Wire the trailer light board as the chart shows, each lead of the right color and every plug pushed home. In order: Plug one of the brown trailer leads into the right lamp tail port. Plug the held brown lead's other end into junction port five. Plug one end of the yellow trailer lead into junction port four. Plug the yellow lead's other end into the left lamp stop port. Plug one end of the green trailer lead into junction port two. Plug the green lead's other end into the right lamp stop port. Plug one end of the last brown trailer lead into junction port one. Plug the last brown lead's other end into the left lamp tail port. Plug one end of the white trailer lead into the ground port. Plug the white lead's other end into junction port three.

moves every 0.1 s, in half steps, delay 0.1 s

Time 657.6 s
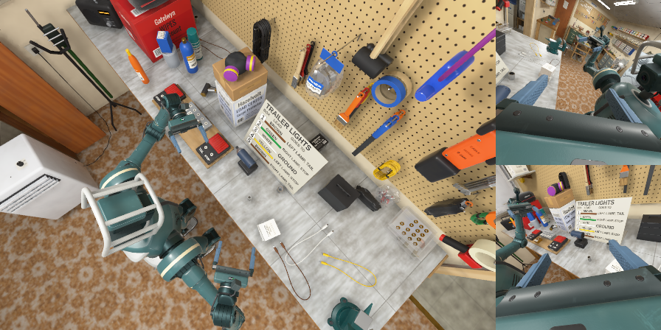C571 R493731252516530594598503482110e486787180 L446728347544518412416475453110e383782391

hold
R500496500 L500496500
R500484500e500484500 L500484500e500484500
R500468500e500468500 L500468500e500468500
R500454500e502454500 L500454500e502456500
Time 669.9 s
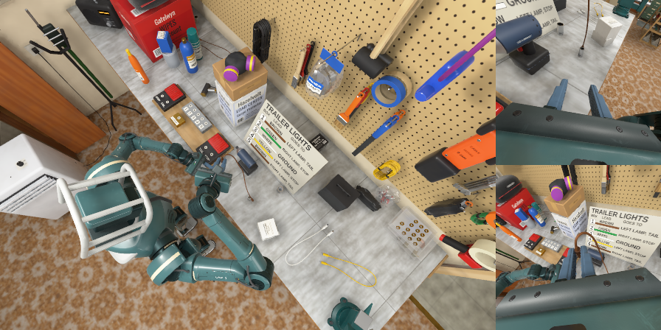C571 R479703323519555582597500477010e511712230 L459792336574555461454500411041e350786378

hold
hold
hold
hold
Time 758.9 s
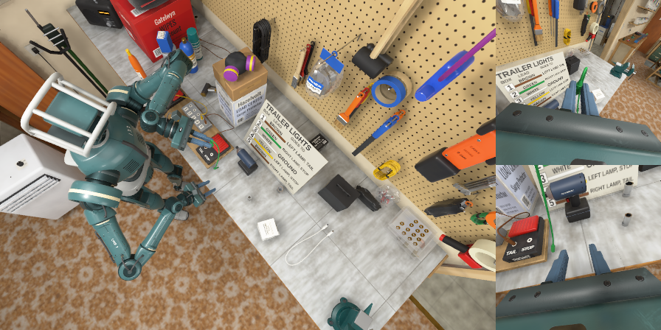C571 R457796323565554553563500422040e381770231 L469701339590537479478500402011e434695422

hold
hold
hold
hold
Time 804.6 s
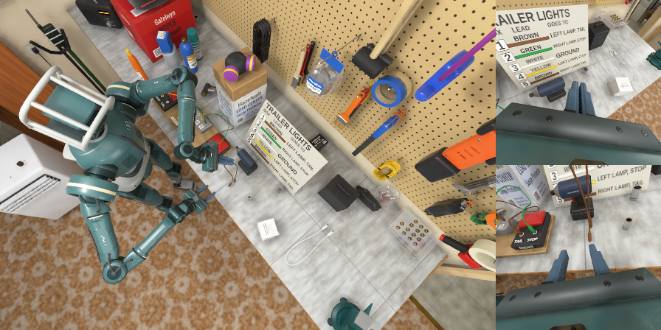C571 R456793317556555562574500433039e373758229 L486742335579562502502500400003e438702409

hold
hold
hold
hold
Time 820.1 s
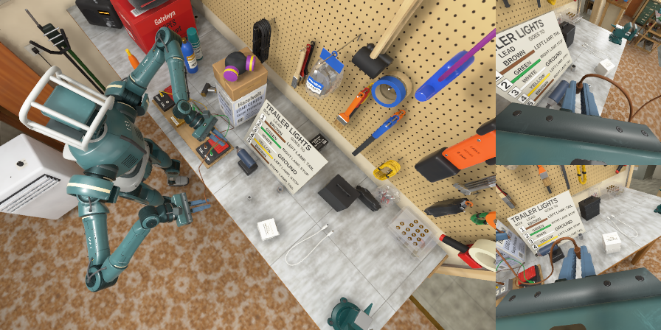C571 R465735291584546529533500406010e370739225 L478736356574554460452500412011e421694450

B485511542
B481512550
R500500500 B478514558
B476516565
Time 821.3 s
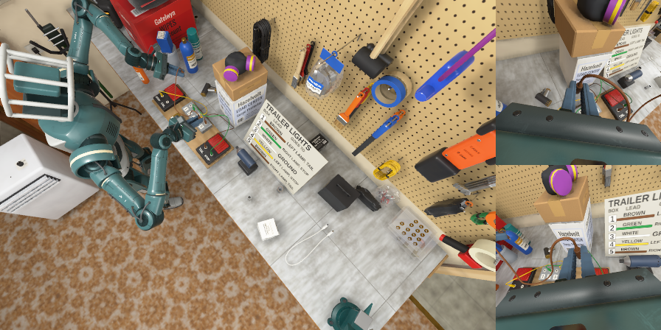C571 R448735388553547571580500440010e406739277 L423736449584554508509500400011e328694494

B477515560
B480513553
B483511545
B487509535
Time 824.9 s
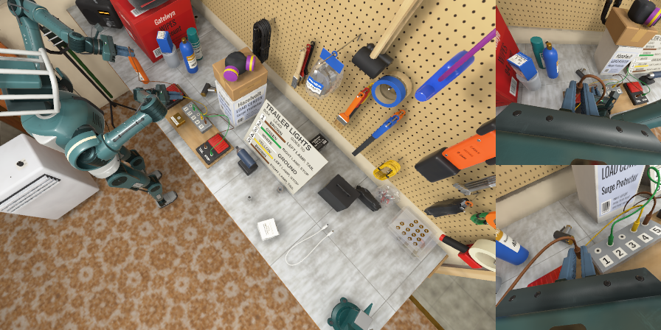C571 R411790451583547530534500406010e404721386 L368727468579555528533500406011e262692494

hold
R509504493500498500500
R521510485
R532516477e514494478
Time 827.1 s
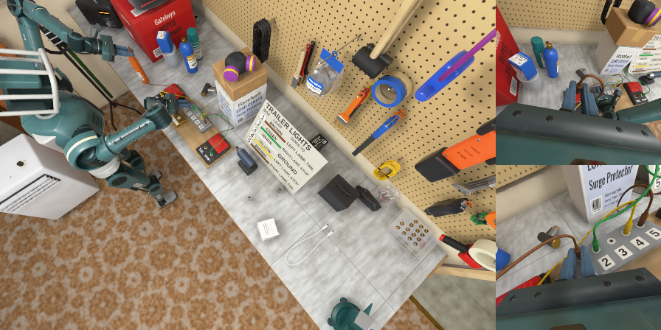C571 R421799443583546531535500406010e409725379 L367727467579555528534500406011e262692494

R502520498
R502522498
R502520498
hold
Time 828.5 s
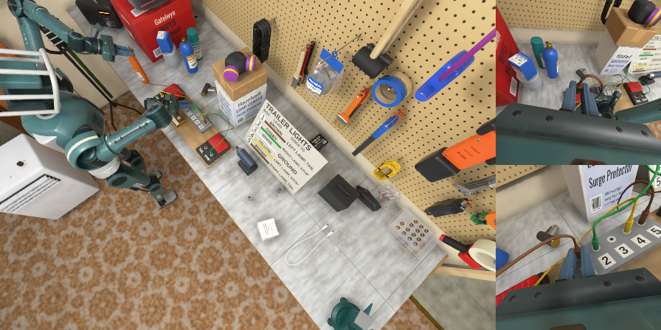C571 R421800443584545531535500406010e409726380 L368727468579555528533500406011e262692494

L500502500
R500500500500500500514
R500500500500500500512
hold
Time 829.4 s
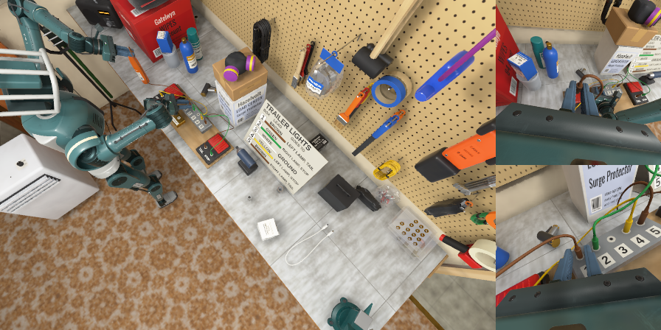C571 R420799443583545531535500407022e409725380 L368728468579555528534500406011e262692494

R450442484480472513500 L514550490496494497500
R467434480477466515500e506420436 L506574489496492497500e543510507
R488428476480464513500e508418412 L496594489498488498500e551518510
R502428474489468508500e508434400 L488604484498486498500e570522507
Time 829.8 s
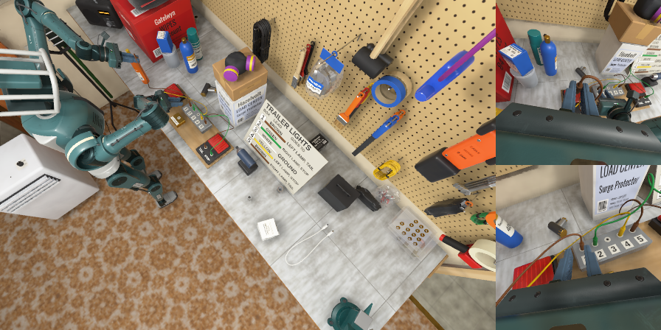C571 R411787439573556538551492415022e410711372 L370738466578554530537498407011e269693495

R512432476495474505500e504452399 L492604474500484500500e595524501
R520438477497478504500e501466405 L502600464500482500500e626528488
R522446479502482502500e505486408 L513594458500480500500e645534471
R519450481504484503500e508510412 L527588450502480500500e651544454
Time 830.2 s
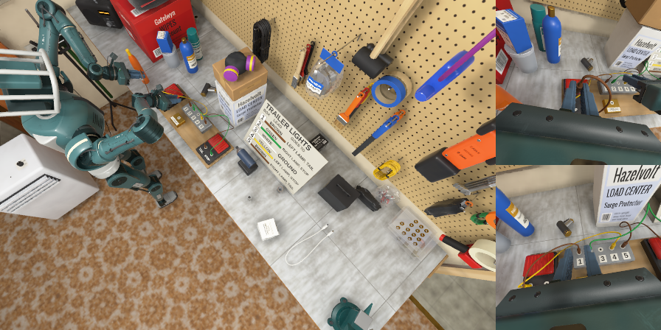C571 R413772434561562549568490428022e411700350 L369761461575553539548497412011e290699495

R519456483506486503500 L535580445502480502500e642554438
R519460483508488501500 L544574442502480502500e627560428
R517462485508490501500 L550568441502482500500e608562422
R514466488508490501500 L549560449502484500500
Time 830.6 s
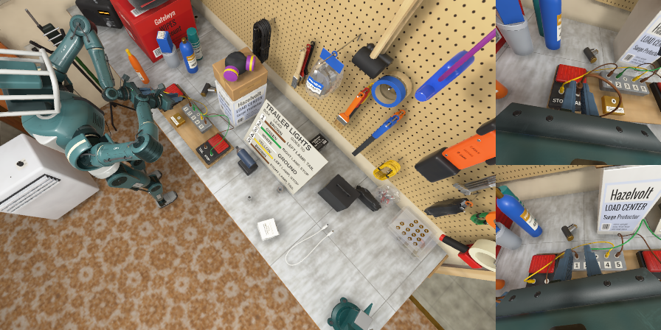C571 R417762430554561557576494435022e411701332 L376779449568553551561498421011e321710483

R512470490508492501500e498518453 L543548460502488502500
R508474491508494501500e501524460 L532536477500492502500
R505480493506494501500e501524468 L522528491500496500500
R503488496504496501500 L512518498500498500500
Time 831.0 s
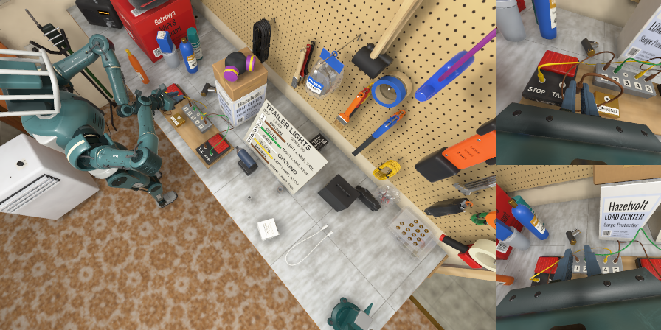C571 R419756427549559564580499440022e411705321 L386790440561553558569500428011e335721470

hold
R500500500
hold
L500500500
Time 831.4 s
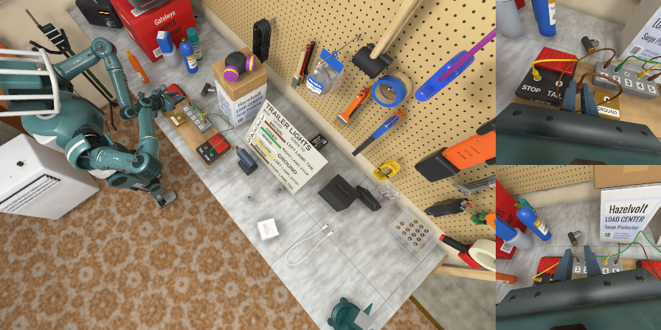C571 R420754427548558566581500441022e411707319 L387792440561553559570500428011e336723469

L498502502
L497506508
L497514516
L500522524
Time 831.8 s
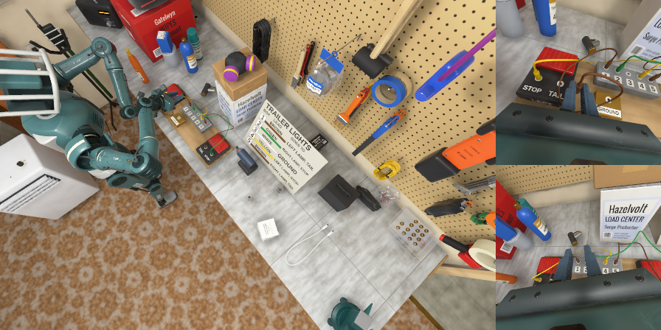C571 R420754427548558566581500441022e411707319 L387793440561553559570500428011e335723469

L498520534
L494514539
L488508539
L488502537
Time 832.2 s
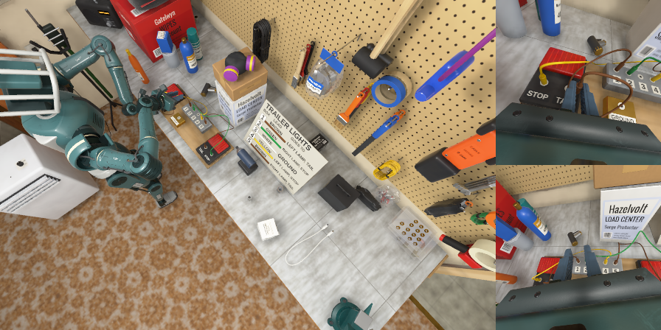C571 R420754427548558566581500441022e411707319 L386797447561553559570500428011e333725474

L489500529
L491500517e490490511
L497500504
L503500494
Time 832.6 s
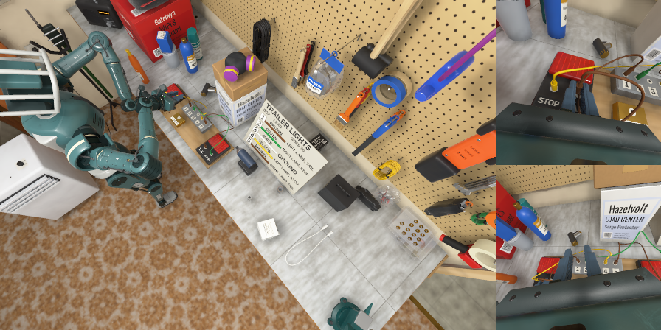C571 R420754427548558566581500441022e411707319 L384797454561553559569500428011e329723478

L505500493
L505500495
L503500496
hold
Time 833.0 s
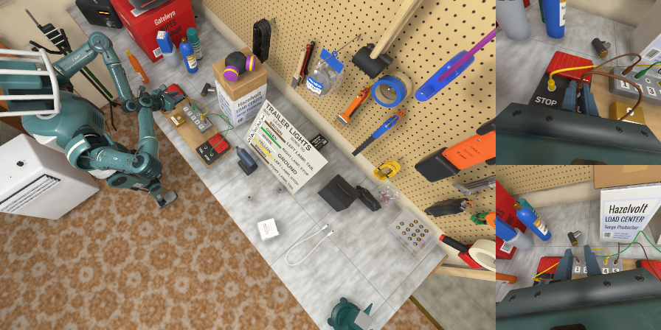C571 R420754427548558566581500441022e411707319 L385797452561553559570500428011e330723477

hold
L507500495
L511500492
L509506493
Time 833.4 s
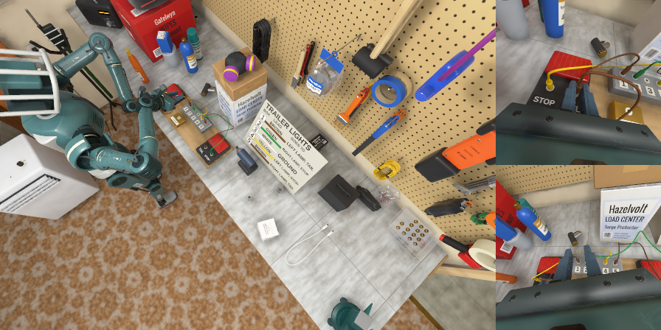C571 R420754427548558566581500441022e411707319 L386797451561553559570500428011e331724476

L507512497500502500500
L501510504
L494504509
L488502514
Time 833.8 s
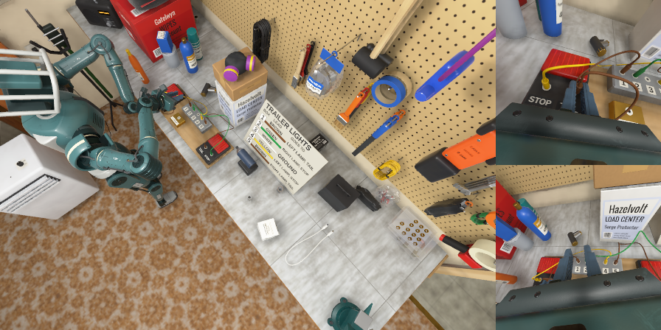C571 R420754427548558566581500441022e411707319 L387799451561553558569500428011e331725476

L483500519
L480500521
L485500520e488488512
L490500513
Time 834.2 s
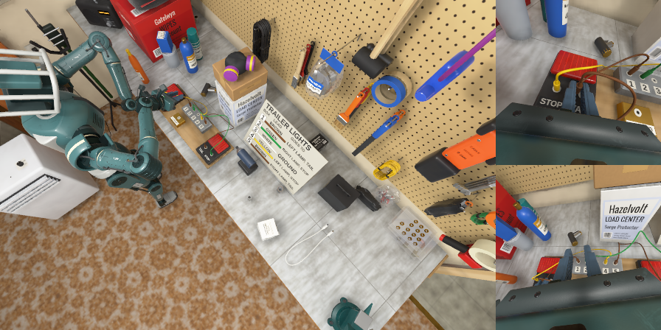C571 R420754427548558566581500441022e411707319 L383799456561553558569500428011e328724479

L498500502
L508500491
L515498482
L517498481
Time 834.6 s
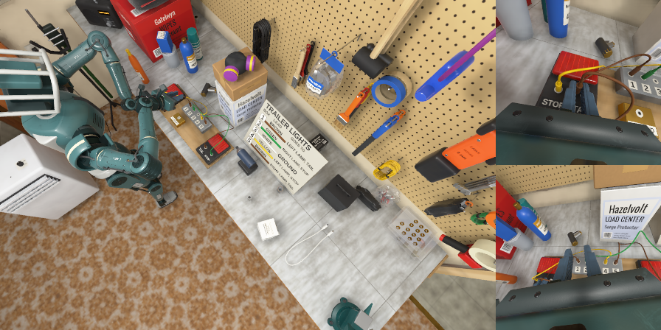C571 R420754427548558566581500441022e411707319 L383799455561553558569500428011e328723479

L513500484
hold
L502500498
hold
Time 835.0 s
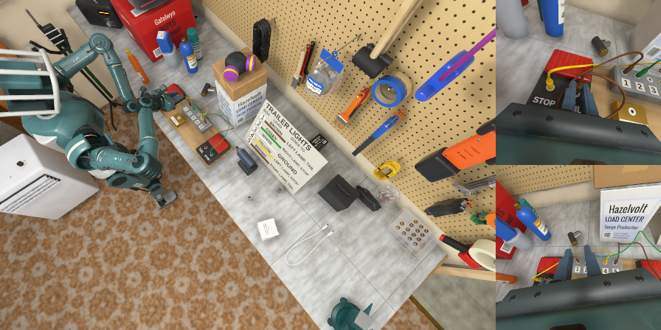C571 R420754427548558566581500441022e411707319 L386799452561553558569500428011e330725477

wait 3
L500502502
L500506502
L500510500
L500512498
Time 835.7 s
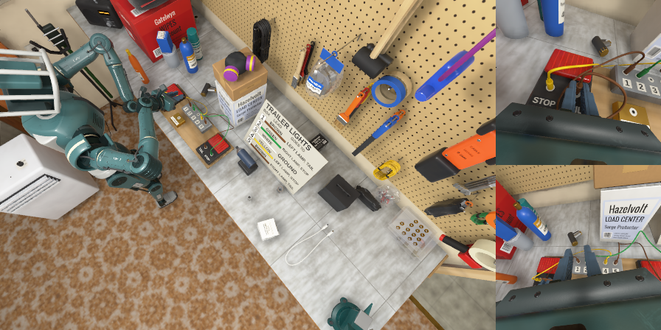C571 R420754427548558566581500441022e411707319 L386800453561553558569500428011e330725477

L500512502
L500514502
L500518502
L500520502
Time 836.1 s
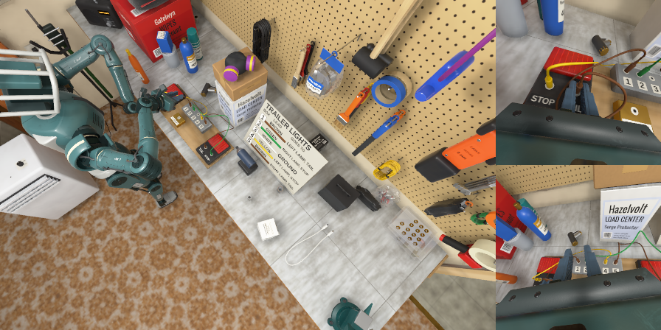C571 R420754427548558566581500441022e411707319 L386801452562552559569499428011e331726477

L500522502
L500522502
L500522502
L502502502500500502500
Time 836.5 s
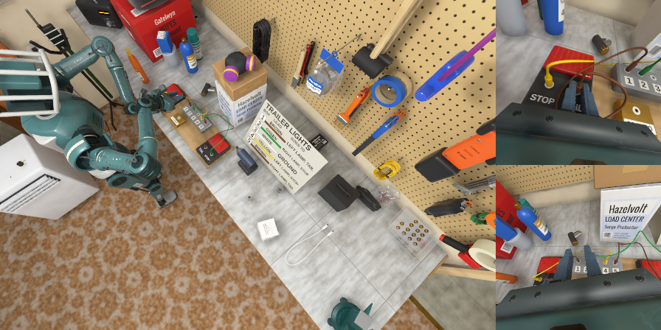C571 R419754427548557566581500441022e411707319 L386802452562551559569499428011e331728476

L500502502497500504500
hold
hold
hold
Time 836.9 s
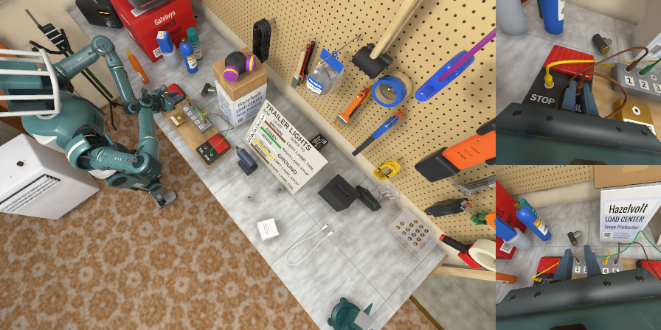C571 R420754427548558566581500441022e411707319 L386802452562553559569499428011e331728477

hold
L500500502500500502500
L500498502
hold
hold
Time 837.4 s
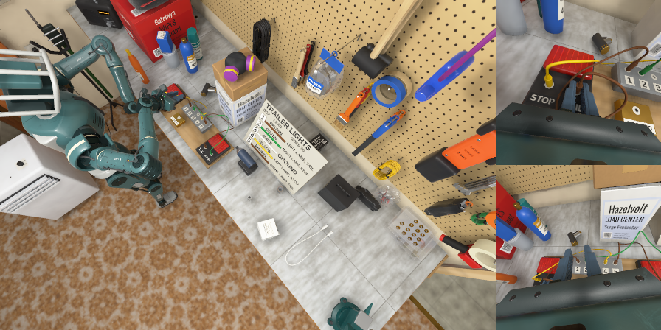C571 R420754427548558566581500441022e411707319 L386802452561553558569500428011e331727477

L500498502502500500515
L500498502502500500511
hold
hold
L491490494498500502500
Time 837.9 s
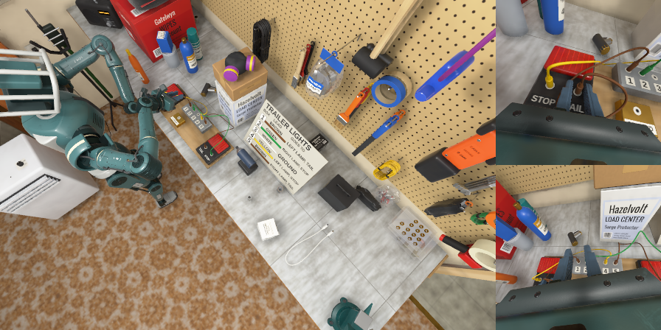C571 R420754427548558566581500441022e411707319 L386802453561553559569500428022e331727477

L476472486497502506500
L455454489494508513500
L435442500490514523500
L432432519490520525500
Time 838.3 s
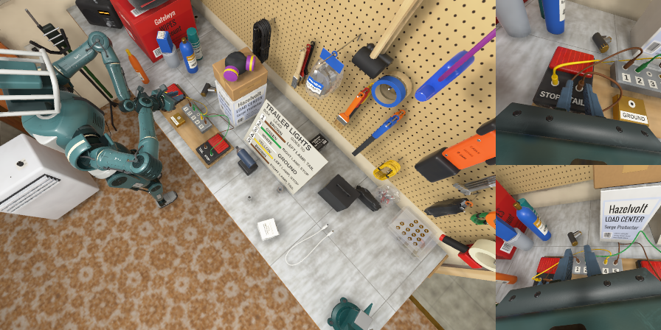C571 R420754427548558566581500441022e411707319 L382798451560556557568501426022e328722480

L445424540491524521500e382416562
L463418551494524513500e365424557
L480412558497522504500e361442546
L492410560500518498500
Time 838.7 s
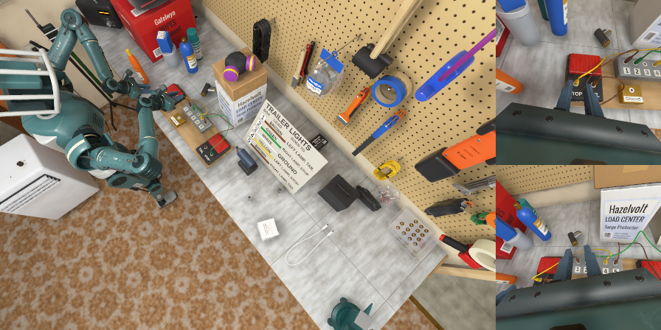C571 R420754427548558566581500441022e411707319 L369780458559569542553506415022e304705493

L498410564501514494500
L499412567500514490500
L497414570500512488500e383504511
L493422568502510488500
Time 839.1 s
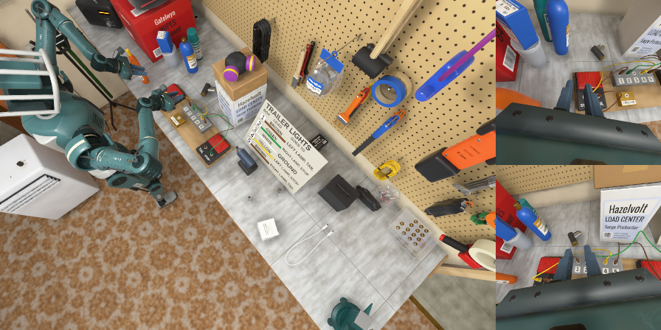C571 R420754427548558566581500441022e411707319 L367760472566567534542504409022e275700499

L489436557502510488500
L489452545502508488500
L491466533502506490500
L495480519501504494500
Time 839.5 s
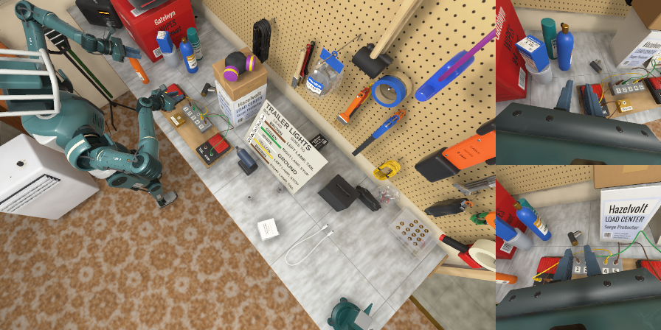C571 R420754427548558566581500441022e411707319 L365746485574561529535501407022e256705500

hold
L500498500
hold
hold
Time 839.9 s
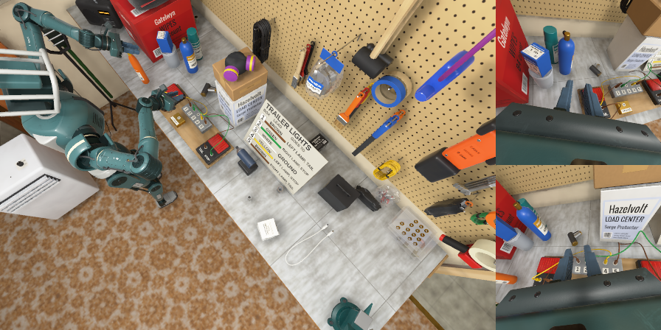C571 R420754427548558566581500441022e411707319 L364743487576559528534501406022e252707500

B500499500
B501497498
B502494496
B503490495
B503486493
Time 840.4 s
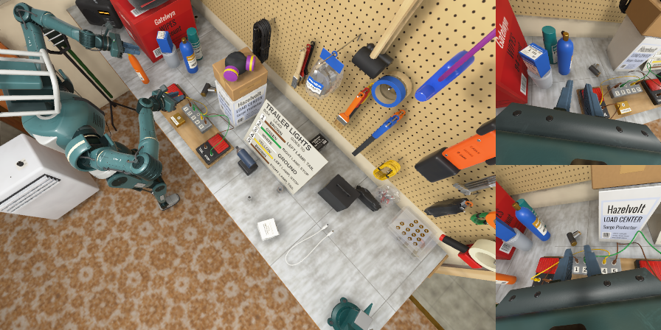C571 R420754426548558566581500441022e412707317 L365743487576559527533501406022e254707500

B504483491
B505481489
B506478488
B507475486
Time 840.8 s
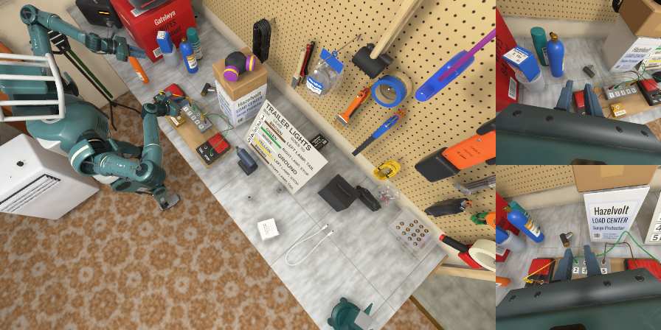C571 R428754418550558565579500439022e416707310 L374743480577559525531501405022e263707496

B508472485
B508470484
B508467483
B508466482
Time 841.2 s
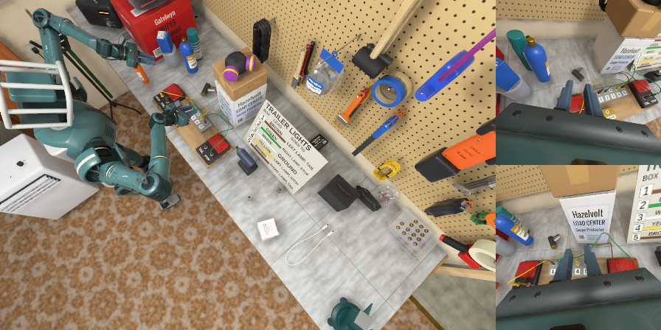C571 R440754405553558562576500435022e423707297 L389743469578559522526501404022e279707490

B509464480
B510464480
B510463480
B510462479
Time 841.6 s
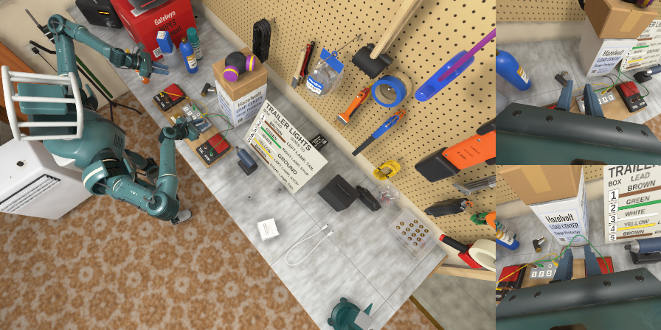C571 R454754386557558559572500431022e431707280 L407743454579559517521501402022e298707481

B510461479
B510461479
B509461479
B509462479
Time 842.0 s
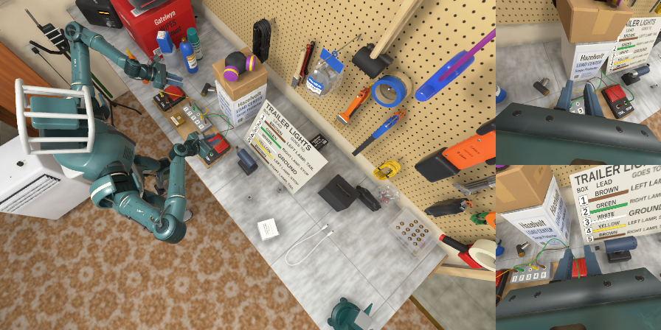C571 R468754366560558555568500426022e438707262 L426743436580559512514501401022e319707471

B510463480
B510464481
B509465481
B508467482
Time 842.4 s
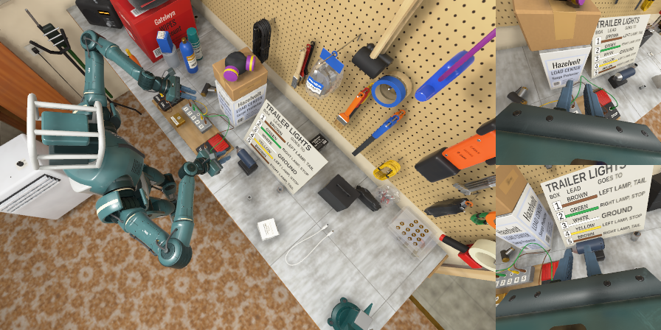C571 R481754345563558551563500422022e444707243 L443743417581559507508501400022e338707459

B508469483
B507472485
B507474486
B506477487
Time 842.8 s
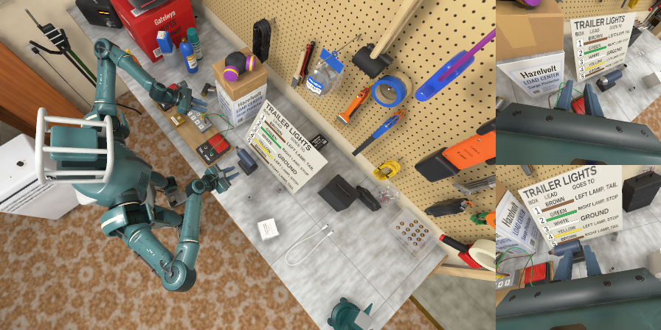C571 R490754326566558548559500419022e448707227 L456743401581559503503501400022e354707448

B505479488
B505482490
B504486493
B503489494
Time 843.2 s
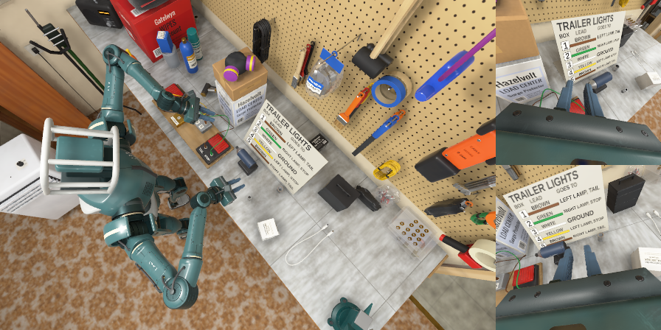C571 R496754314568558546556500417022e451707215 L465743389581559500499501400022e364707440

B502492496
B501496498
B501498499
B502497498
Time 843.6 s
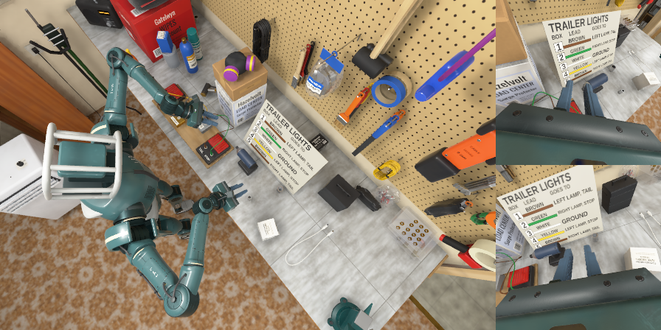C571 R498754309568558545555500416022e451707211 L468743385581559499498501400022e368707437

B505494496
B508489493
B510485491
B513481489
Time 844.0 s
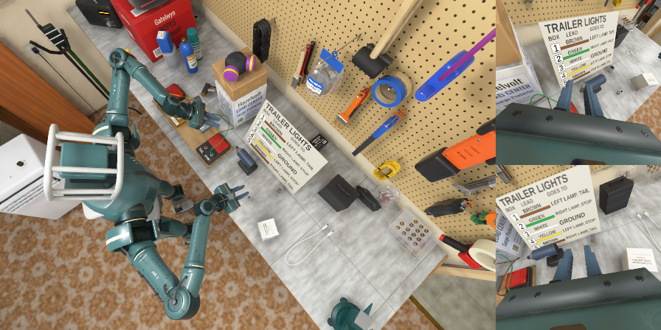C571 R501754306569558544554500416022e453707208 L471743383581559498497500400022e372707435

B515478487
B518475485
B519473483
B521470482
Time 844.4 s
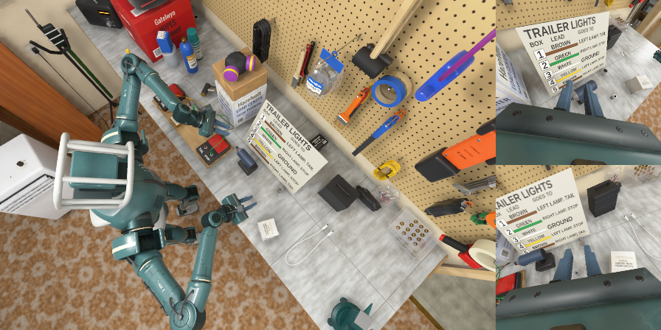C571 R510754294571558541550500414022e458707198 L483743371581559495493501400022e386707428

B523467480
B524465479
B525463478
B526463478
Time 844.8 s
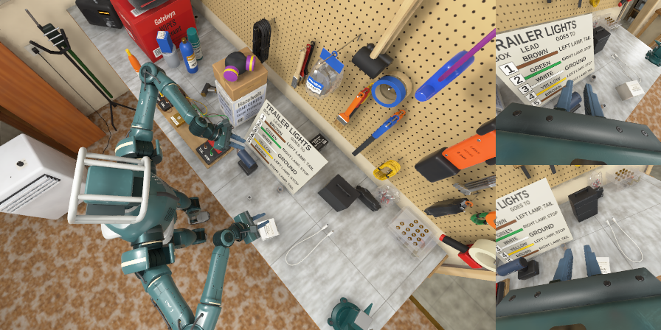C571 R523754274573558537545500411022e465707182 L501743354580559490487501401022e407707416

B526462477
B526462477
B526461477
B526462477
